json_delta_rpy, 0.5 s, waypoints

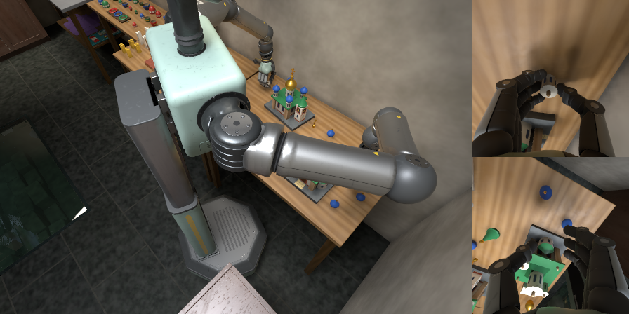R 522 -240 972, 0 0 -100, -63 -78 0, 44, tips 0 -31 145, 23 30 147, 0 30 147, -23 30 146. L 532 519 827, 6 -13 -99, 92 38 0, 20, tips 0 17 143, 23 -15 145, 0 -21 147, -23 -16 145. Base. Camera -33 -574 1865, 16 54 -82, 93 -36 -5

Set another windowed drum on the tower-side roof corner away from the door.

{"right": {"position": {"x": -0.1, "y": 0.3, "z": 0.1}, "thumb": {"thumb_x": 0.0, "thumb_y": -0.1, "thumb_z": -0.2}, "index": {"index_x": 0.0, "index_y": 0.0, "index_z": -0.1}, "middle": {"middle_x": 0.0, "middle_y": 0.7, "middle_z": -0.3}, "ring": {"ring_x": 0.0, "ring_y": -0.3, "ring_z": -0.1}}, "left": {"position": {"x": -0.1, "y": -0.2, "z": 12.3}, "rotation": {"roll": 0.0, "pitch": 0.0, "yaw": -0.3}, "grip": 0.04, "thumb": {"thumb_x": 0.0, "thumb_y": -5.4, "thumb_z": -1.7}, "index": {"index_x": 0.0, "index_y": 1.8, "index_z": 0.0}, "middle": {"middle_x": 0.0, "middle_y": 9.5, "middle_z": -3.0}, "ring": {"ring_x": 0.0, "ring_y": 2.3, "ring_z": -1.0}}, "base": {"forward": -0.1, "left": 0.2, "turn_left": 0.0}}
